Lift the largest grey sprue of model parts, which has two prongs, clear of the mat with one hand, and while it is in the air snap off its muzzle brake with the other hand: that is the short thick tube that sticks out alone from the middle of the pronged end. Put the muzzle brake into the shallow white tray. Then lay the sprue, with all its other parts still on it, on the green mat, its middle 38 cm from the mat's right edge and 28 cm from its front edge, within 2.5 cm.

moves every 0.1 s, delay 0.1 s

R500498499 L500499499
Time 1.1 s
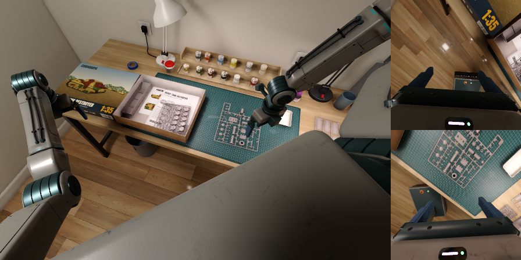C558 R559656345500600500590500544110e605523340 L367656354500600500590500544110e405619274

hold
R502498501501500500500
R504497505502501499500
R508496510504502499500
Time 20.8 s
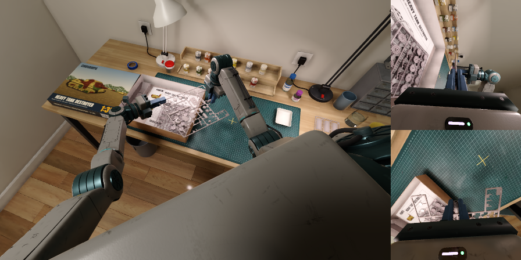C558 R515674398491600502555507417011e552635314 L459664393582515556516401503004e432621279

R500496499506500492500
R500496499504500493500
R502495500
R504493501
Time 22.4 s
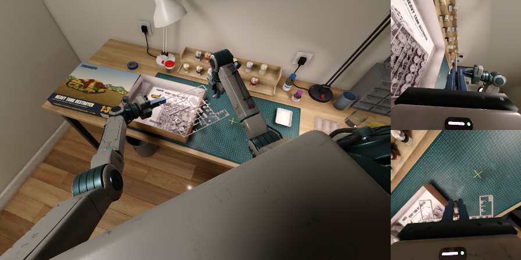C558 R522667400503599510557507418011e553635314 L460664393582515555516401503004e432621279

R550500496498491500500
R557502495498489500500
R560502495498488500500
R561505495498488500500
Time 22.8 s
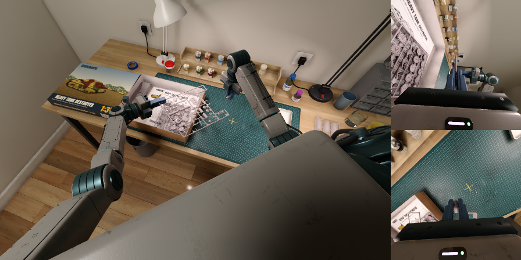C558 R539668399502600508566505425011e569633313 L460664393582515555516401503004e432621279

R560508495498488500500
R559512495498488500500
R558516495498488499500
R559518495498488499500
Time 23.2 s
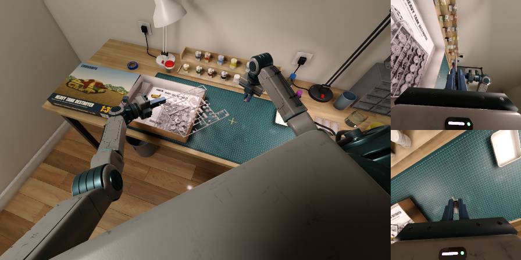C558 R561672398500600506576503435011e588627310 L459664393582515555516401503004e431621279

R558519495498488499500
R558519495498488500500
R558519495498487500500
R558519495498487500500
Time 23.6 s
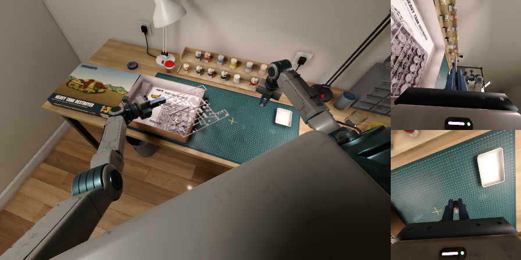C558 R582680397500600503585501448011e601620307 L459664393582515555516401503004e431621279

R557519495499488500500
R555520495499489499500
R549522496499491499500
R541524496499494499500
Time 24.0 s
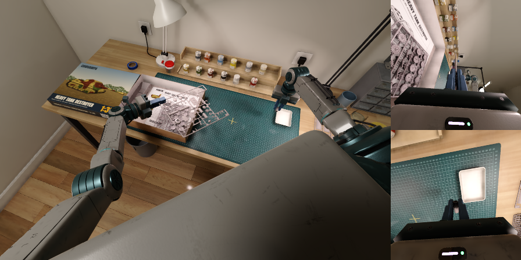C558 R602687395500600501592500461011e609615306 L459664393582515555516401503004e431621279

R532524497
R524523497500498500500
R515517498
R509511498
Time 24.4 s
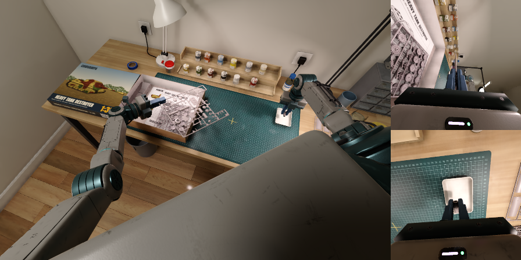C558 R613696395500600500594500465011e608615307 L459664393582515555516401503004e431621279

R504504498
hold
hold
R500498499
hold
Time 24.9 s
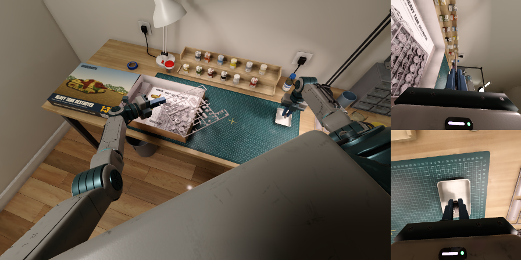C558 R615699394500600500594500465011e606615308 L459664393582515555516401503004e431621279

hold
R499501499
R499504499
R499509499
R500512499
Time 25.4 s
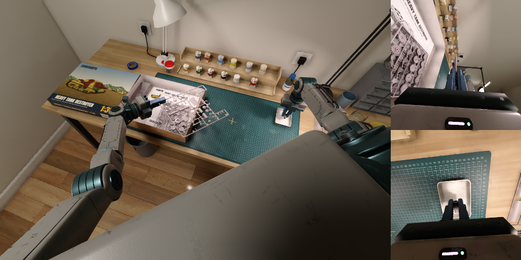C558 R615700395500600500594500465011e606616309 L459664393582515555516401503004e431621279

R500511499
R499508499501500499515
hold
R500500498
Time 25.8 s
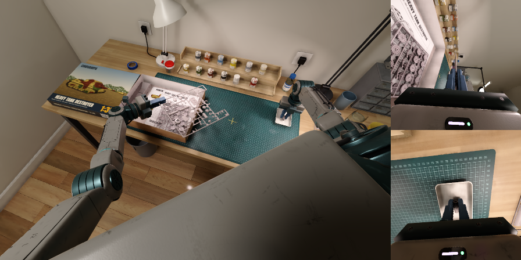C558 R615705395500600500594500465011e603617310 L459664393582515555516401503004e431621279

hold
hold
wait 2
R498494499
R496488498
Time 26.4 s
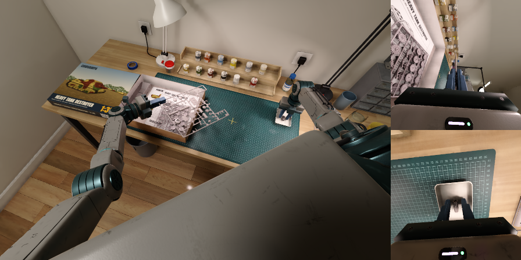C558 R615705395501600500594500466026e603617310 L459664393582515555516401503004e431621279

R493477497500501500500
R488468496500502500532
R478462494500504501500
R468461493500506501500
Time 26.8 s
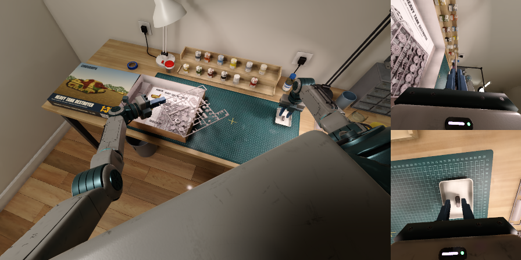C558 R613699394501600500594499465026e606616307 L459664393582515555516401503004e431621279

R456464491500510502500
R448469489500513502500
R442472488500515503500
R439474487500516503500
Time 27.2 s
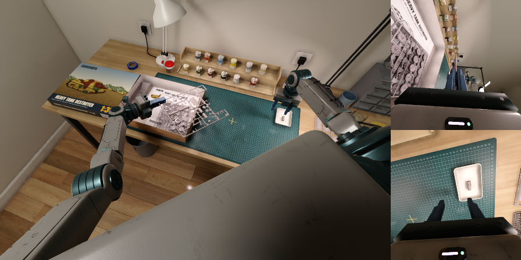C558 R599686392499600501589501455058e611614303 L459664393582515555516401503004e431621280

R439474487499516503500
R439474487499516503500
R439474488500516503500
R439474488500516503500
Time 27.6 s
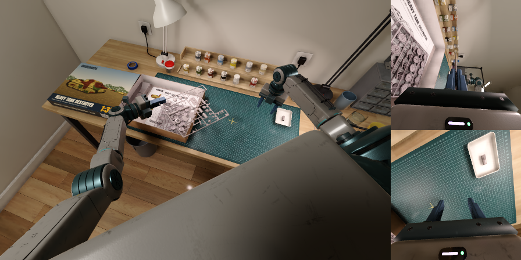C558 R578678388496600501578503438058e608618302 L459664393582515555516401503004e431621280

R439476488500515502500
R438479487500514502500
R437485487500512502500
R438490487500510502500
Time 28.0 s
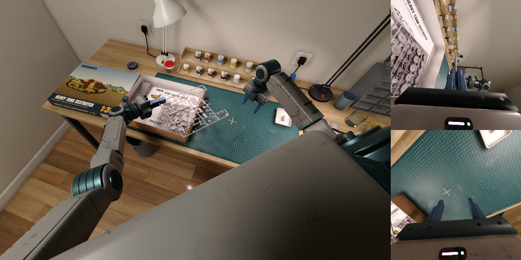C558 R556669384494600502565505424058e598626302 L459664393582515555516401503004e431621280

R442495488500508501500
R448498489500505501500
R461499492500503501500
R474500494500502501500
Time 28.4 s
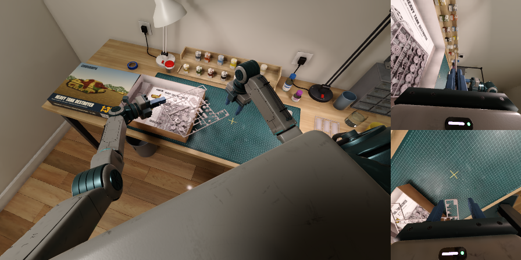C558 R535667380493600503557506418058e580636301 L459664393582515555516401503004e431621279

R487499497
R495499498
hold
hold
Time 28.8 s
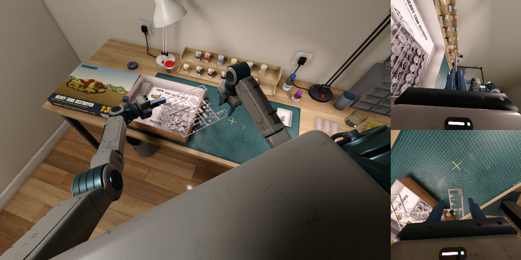C558 R528668379492600503555507417058e573638301 L460664393582515555516401503004e432621280

hold
R499501498
R499504498
R498508498
R498512498
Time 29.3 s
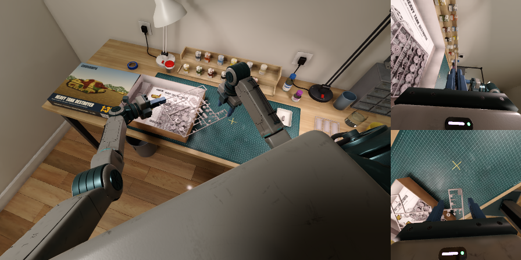C558 R528669379492600503555507417058e573639301 L459664393582515555516401503004e431621280

R497514498
R497515498
R497512499
R498508499
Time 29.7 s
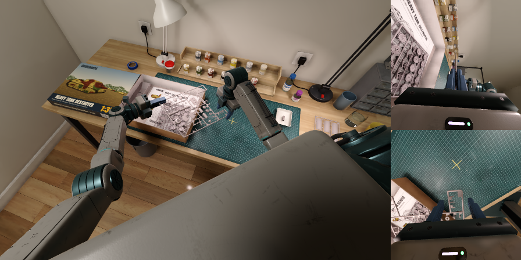C558 R527674379492600502555506417058e571640299 L459664393582515555516401503004e431621280

hold
hold
hold
R500498498501499500474
hold
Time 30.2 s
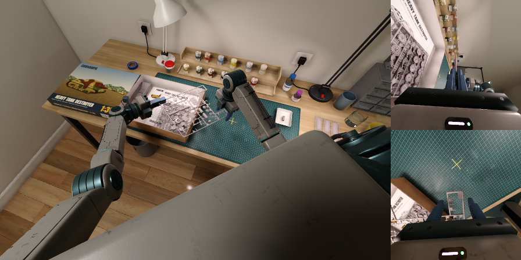C558 R527676379492600503555507417058e571641298 L459664393582515555516401503004e431621280

hold
R499499499500500500500
hold
hold
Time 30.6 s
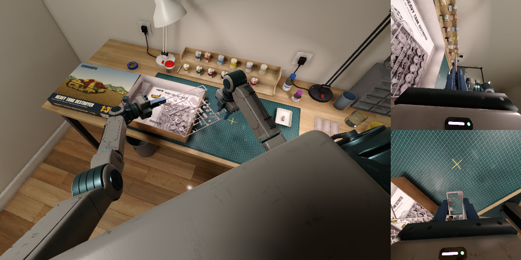C558 R527676379492600503556507417039e571641298 L459664393582515555516401503004e431621280

R500498499
R500498499500501500490
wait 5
L500498498501500500540
L500498498501500500540
L500498498500500500540
L499498498500500500540
R499498499500500500500 L499498498500500500529
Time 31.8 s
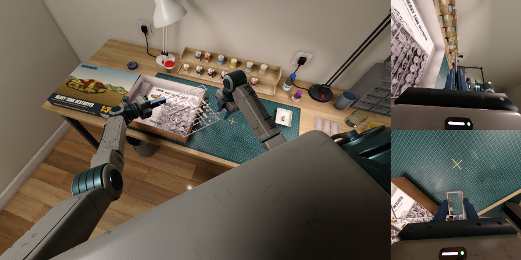C558 R527676379492600503556507417038e571641298 L460664393582515555516401503016e431621280

hold
hold
R500498498
L499497497
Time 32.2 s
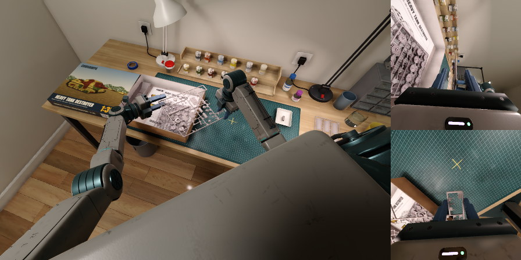C558 R527676379492600503556507417038e571641298 L459664393582515555516401503045e431621280

L496497495
R502499501500499500500 L490496491
R505499504500498499500 L482495486
R512501511501495499500 L477494482
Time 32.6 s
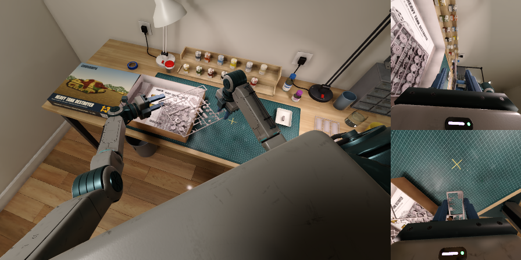C558 R527676379492600503556507417038e571641298 L458663392582515555516401503045e431622278

R521502519501492498500 L474493481
R531504528502488497500 L477494482
R538505535502485497500 L484495487
R543506538502484496500 L490497492
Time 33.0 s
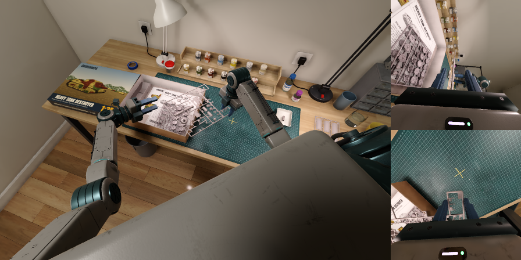C558 R534677386494600503563506423038e574638302 L450662386582515556516401503045e430628272

R544506540503483496500
R544506540503483496500
R544506540503483496500
R544505540503483495500
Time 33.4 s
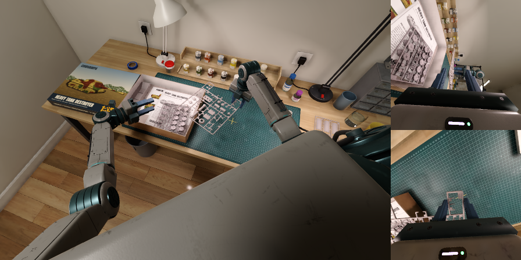C558 R549681399498600504578505438038e578631311 L447662384582515555516401503045e428629270

R543506539503483495500 L500498498
R539509535503485496500
R533515530502487497500
R524523521502491497500
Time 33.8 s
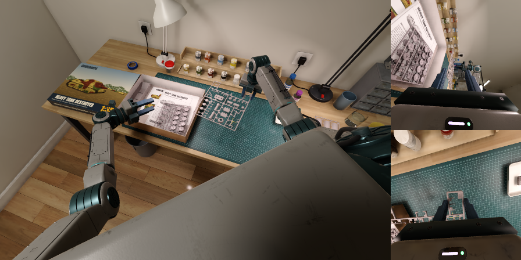C558 R565684414502600507589502455038e579625320 L447661384582515555516401503045e428629270

R514530512501494498500
R505535505
R501536501
R499532499
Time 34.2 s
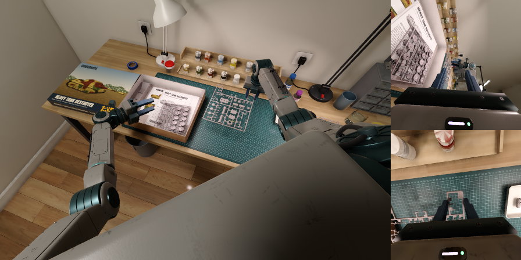C558 R572694420503600508593500464038e574621326 L447661384582515555516401503045e428629270

R499524498
R499515498
R499508498
R500503498
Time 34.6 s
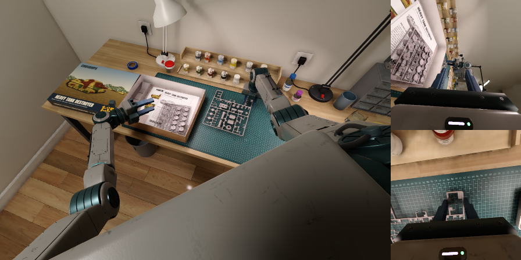C558 R572704420504600509593500464038e569620329 L447661384582515555516401503045e428629269

hold
hold
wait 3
R499496498
hold
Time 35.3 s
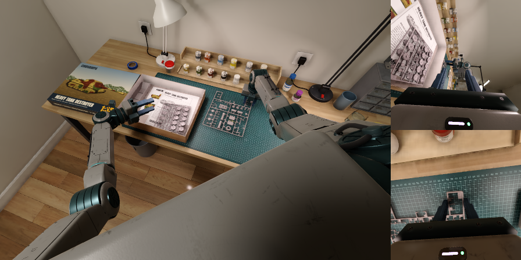C558 R572706420504600509593500464038e568620330 L447661384582515555516401503045e428629270

hold
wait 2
R500498498500500500521
hold
hold
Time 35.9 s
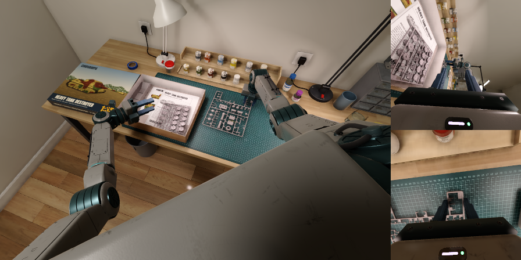C558 R572706420504600509593500464038e569620329 L447661384582515555516401503045e428629270

hold
hold
hold
R499496499
R499492499
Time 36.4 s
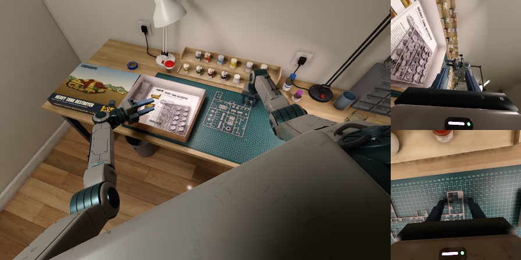C558 R572706420503600509593500464059e569620329 L447661384582515555516401503045e428629270

R499485498
R500477497
R499467494500500500530
R497459490
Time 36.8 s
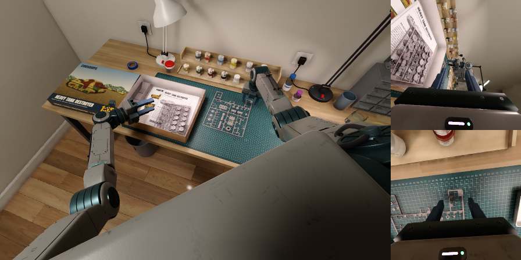C558 R572700420504600509593500464059e571621328 L447661384582515555516401503045e428629269

R495456485
R493457483
R494464484
R495473487500500500500
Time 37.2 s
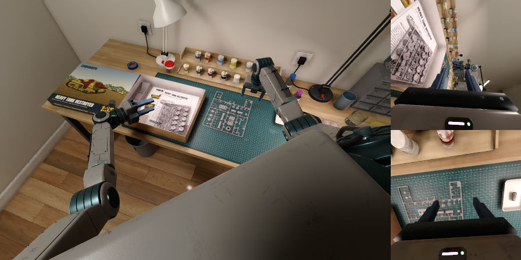C558 R570686416504600509593500464089e579624321 L447661384582515555516401503045e428629270

R497484492
R498492495
hold
hold
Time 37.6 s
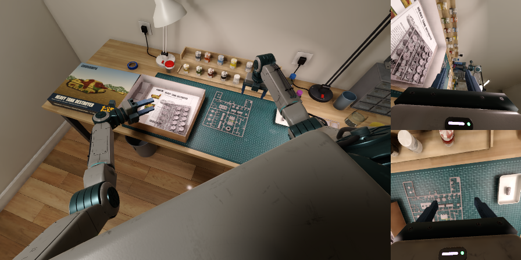C558 R569681413504600509593500464089e583624319 L447661384582515555516401503045e428629270

hold
hold
hold
R500498500
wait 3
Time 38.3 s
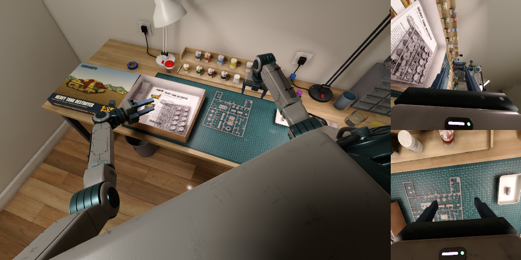C558 R569681413504600509593500464089e583624319 L447661384582515555516401503045e428629270

hold
hold
hold
hold
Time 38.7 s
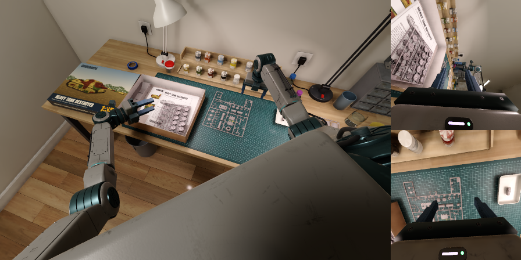C558 R569681413504600509593500464089e583624319 L447661384582515555516401503045e428629270

hold
hold
hold
hold
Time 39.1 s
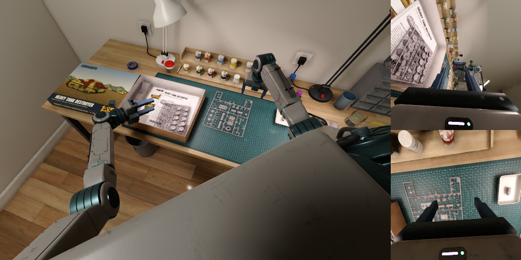C558 R569681413504600509593500464089e583624319 L447661384582515555516401503045e428629270

done
